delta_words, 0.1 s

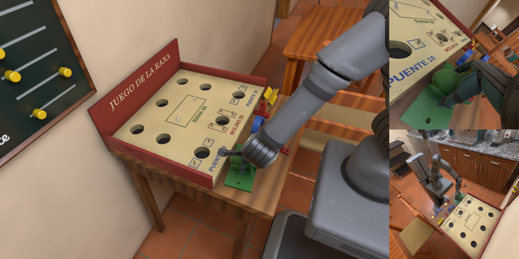R 106 588 448, -16 99 7, 37 0 93, 70, tips 13 -2 105, 18 80 105, 3 80 105. Base. Camera 623, -5 70 71, 100 8 0

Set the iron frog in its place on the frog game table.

R right 0 tipaway 0 close 11t500505500i500494500m500495500 B500500500
